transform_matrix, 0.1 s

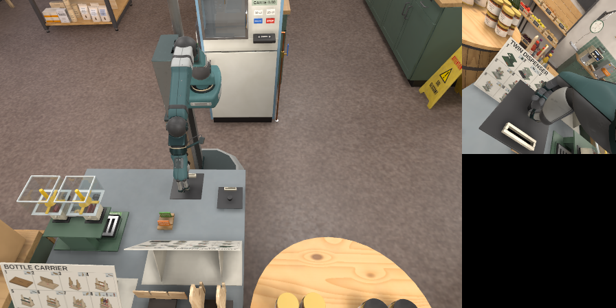R 70 -682 1082, 1 0 -100, -3 -100 0, 18, tips 15 30 124, 24 62 126, 6 63 125. Base. Camera 323 -1352 2067, -6 64 -76, 100 4 -5
matrix: 1.000 -0.025 0.013 0.070 -0.025 -1.000 0.000 -0.682 0.013 0.000 -1.000 1.082; gripper: 0.018; thumb: 0.015 0.030 0.124; index: 0.024 0.062 0.126; middle: 0.006 0.063 0.125
base: 0.000 0.000 0.000

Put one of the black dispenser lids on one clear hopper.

matrix: 0.999 -0.034 0.014 0.068 -0.034 -0.999 -0.001 -0.712 0.014 0.000 -1.000 1.129; gripper: 0.002; thumb: 0.017 0.042 0.121; index: 0.023 0.054 0.123; middle: 0.006 0.059 0.124
